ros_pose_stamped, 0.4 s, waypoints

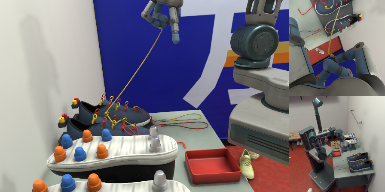R 476 129 376, 38 12 -92, 90 -29 33, 84, tips 0 -126 136, 8 0 130, 0 -24 98, -8 0 129. Base. Camera -122 708 433, 72 -60 -34, -66 -75 -7
pose: {position: {x: 0.4763, y: 0.1288, z: 0.3764}, orientation: {x: 0.779, y: 0.593, z: 0.193, w: 0.067}}
gripper: {position: 0.0836}
thumb: {thumb_x: 0.0000, thumb_y: -0.1263, thumb_z: 0.1356}
index: {index_x: 0.0081, index_y: 0.0000, index_z: 0.1296}
middle: {middle_x: 0.0000, middle_y: -0.0237, middle_z: 0.0984}
ring: {ring_x: -0.0076, ring_y: 0.0000, ring_z: 0.1293}
base: {forward: 0.0000, left: 0.0000, turn_left: 0.000}

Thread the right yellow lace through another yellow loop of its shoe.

pose: {position: {x: 0.4540, y: 0.0991, z: 0.2970}, orientation: {x: 0.786, y: 0.600, z: 0.140, w: 0.059}}
gripper: {position: 0.0840}
thumb: {thumb_x: 0.0000, thumb_y: -0.1257, thumb_z: 0.1355}
index: {index_x: 0.0015, index_y: 0.0000, index_z: 0.1239}
middle: {middle_x: 0.0000, middle_y: -0.0238, middle_z: 0.0982}
ring: {ring_x: -0.0013, ring_y: 0.0000, ring_z: 0.1235}
